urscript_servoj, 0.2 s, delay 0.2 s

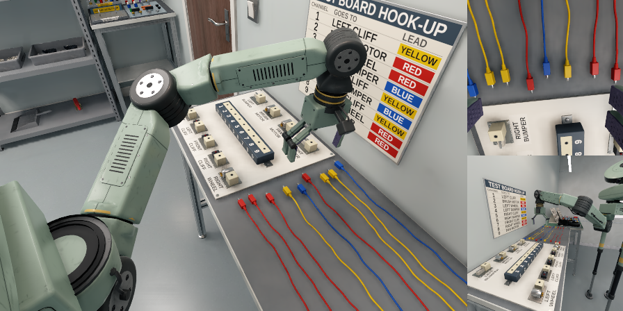R joints -41 114 81 83 69 105 66, 757 -18 144, -2 8 -100, -93 36 5, 120. Torso joints 585. Base. Camera 292 -301 593, 46 59 -66, 77 -64 -4
servoj([-0.7238, 1.9911, 1.4115, 1.4445, 1.2084, 1.8382, 1.1571])
rq_move(0)
set_torso([0.585])
set_base([0.000, 0.000, 0.0000])

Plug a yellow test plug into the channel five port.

servoj([-0.7115, 2.0398, 1.4561, 1.4463, 1.3128, 1.8234, 1.1513])
set_base([0.000, 0.000, 0.0001])
